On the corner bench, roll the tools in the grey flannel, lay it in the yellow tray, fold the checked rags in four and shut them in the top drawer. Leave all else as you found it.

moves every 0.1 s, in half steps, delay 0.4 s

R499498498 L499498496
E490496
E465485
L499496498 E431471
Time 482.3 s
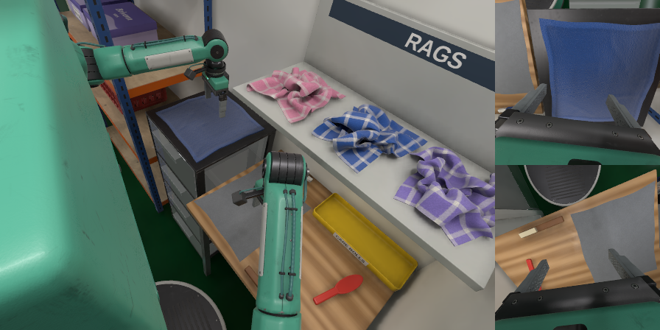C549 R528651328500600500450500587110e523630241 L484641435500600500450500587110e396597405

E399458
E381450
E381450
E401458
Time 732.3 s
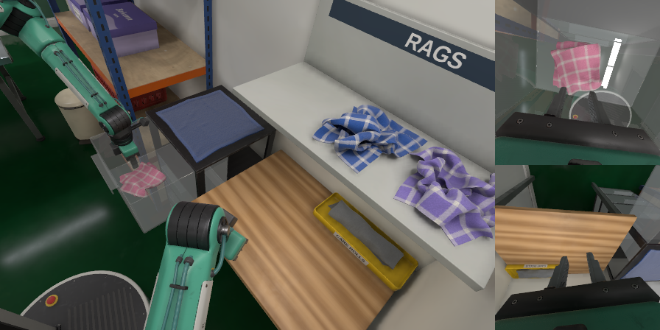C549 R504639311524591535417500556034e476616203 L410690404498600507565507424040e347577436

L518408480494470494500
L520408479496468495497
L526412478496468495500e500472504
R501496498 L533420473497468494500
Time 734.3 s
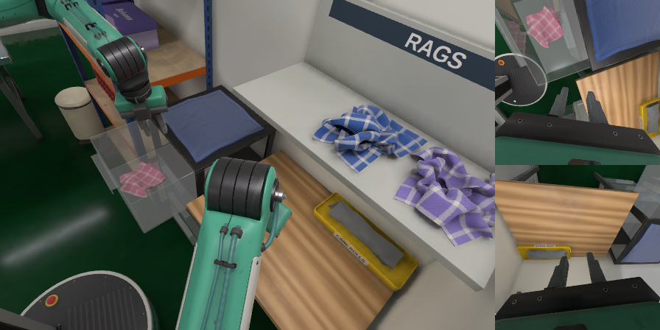C549 R520611311525590536418500557034e487604210 L452621376514598510596484523033e375564435

R530448500501502498500 L557458474489470492500e549484477
R531450501 L558460477486470492500
R536452501500502500500 L557462479486470492500
R538454502496502503500 L557462479487468491500
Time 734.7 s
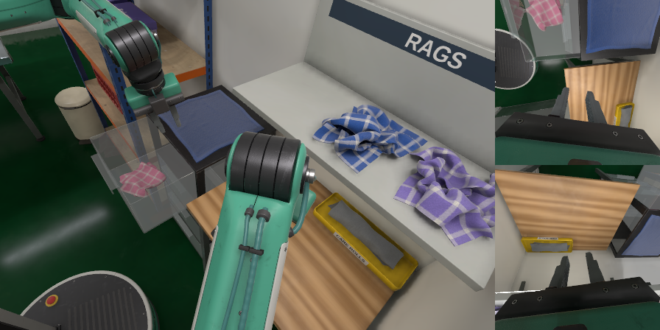C549 R527600311525589537418500557031e491598213 L464609369516598512587480546031e389560430

R541458504496502503500 L558464477487468491500
R544462503496502503500 L559462480487470491500
R546464503495502504500 L557462479487470491500
R547464505495502504500 L557462479487470491500
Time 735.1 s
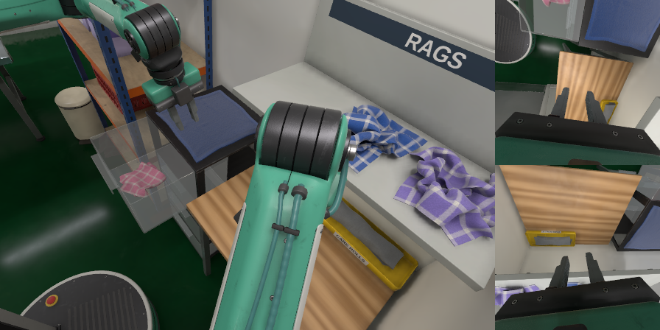C549 R534590312526590536418500558031e494591216 L476601365519598507573481566031e398558425

R546468507495504502500 L557464479487470491500
R547474510495504502500 L559462480487468491500
R547480514496502503500 L559462480487468491500
R549486518496500503500 L557462479487470491500
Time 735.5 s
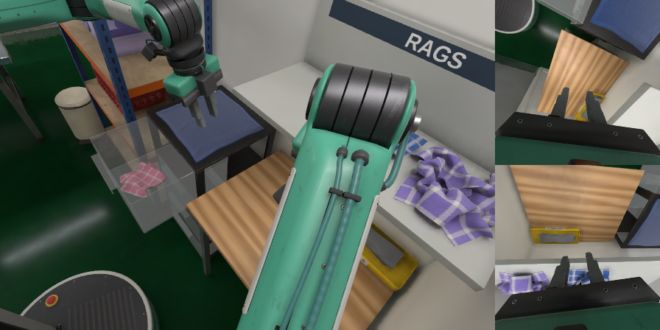C549 R544582313523592533419499559031e498583223 L489594360524597502555484582031e406556420

R549492522497500501500 L557462479487470491500
R548494524497500501500 L558462482487470491500e536484467
R539496521 L561466483487470491500
R526496514498500499500 L567470486489470492500
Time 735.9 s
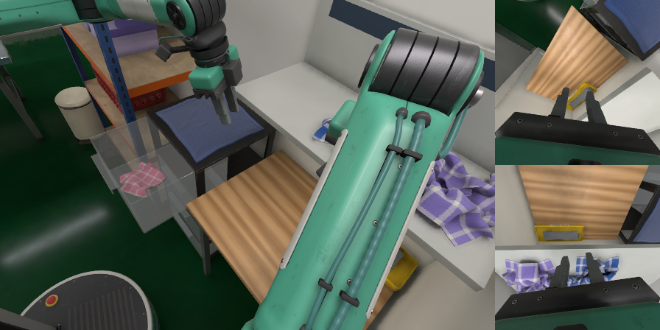C549 R554578315521593530420499560031e500575230 L502586356530596499534490593031e414555414

R511498506 L574478490492474493500
L581484494497478496500
L587494500501480498500
L588498502501482498500
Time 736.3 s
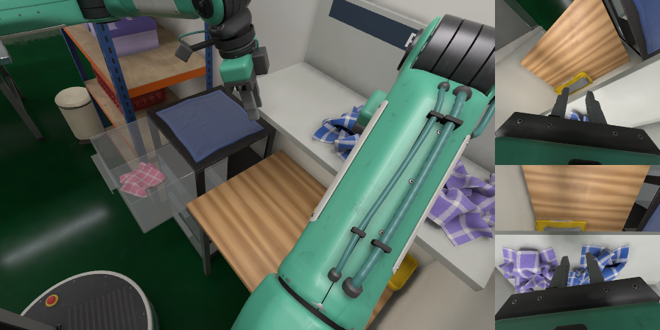C549 R564577320520594528420499560031e501568239 L515580352535594497513498599031e421552408

L572498503501486498500
L548498504501490498500
L521498503501494498500
hold
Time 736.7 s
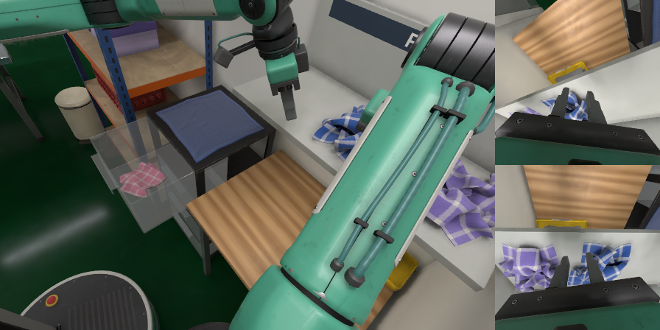C549 R565577320521594527420500560031e501567241 L533577352537593501496500600031e431549395

hold
hold
hold
hold
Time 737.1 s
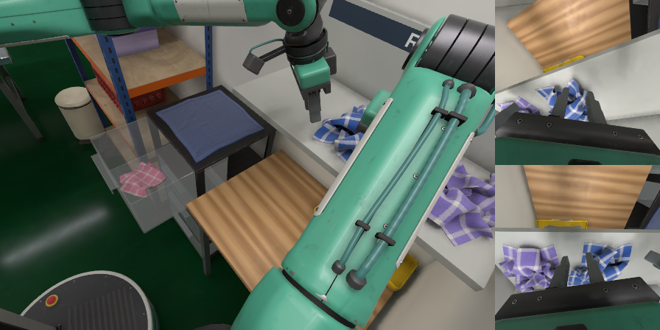C549 R565577320521594527420500560031e501567241 L542577352537593503490500599031e437548385

hold
L496498503
hold
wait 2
R506498494 L503504499500498500500
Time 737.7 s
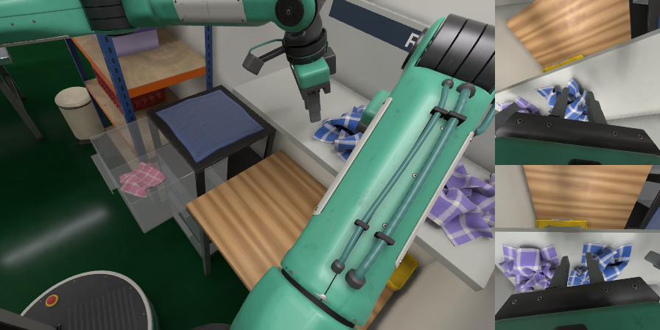C549 R565577320521594527420500560031e501567240 L542577352537593504490500599031e437548385

R513498489 L511510497499494502503
R518498485 L522518494501492503500
R517498486 L527520492501490503500
R510498490 L527522492501488503500
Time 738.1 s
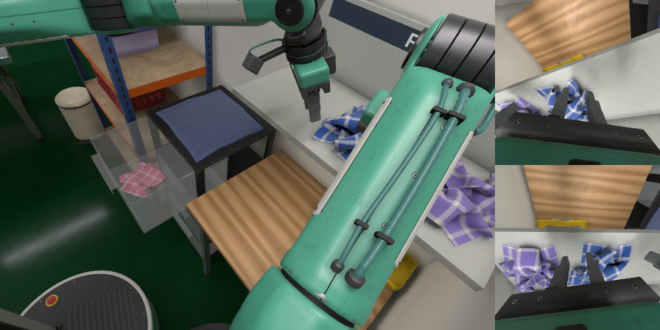C549 R565577320521594527420500560031e501567241 L542577352537593504490500599031e437548385

L526522494499490502500
L519518494499492502500
L513514498500494500500
L507520499
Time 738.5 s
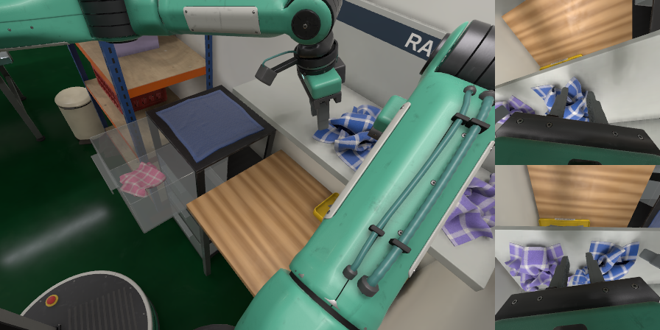C549 R570577318520594527420500560031e501566240 L548582351535594506483500599034e440548378

L504530502
L499530502
L497522501e505506487
L496510500
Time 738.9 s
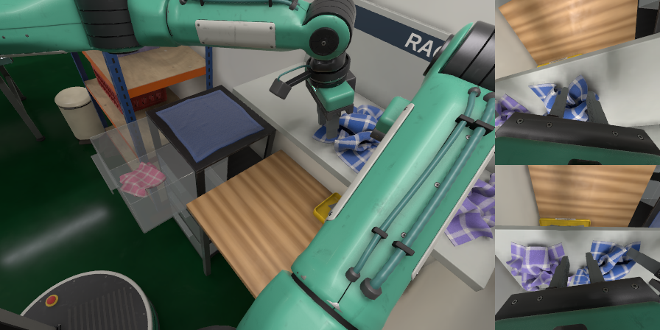C549 R570577317521594527420500560031e501565240 L552586350533594507478500598034e444548369

L495506502500500500497
L496506503499500502496
hold
L496504500498500499503
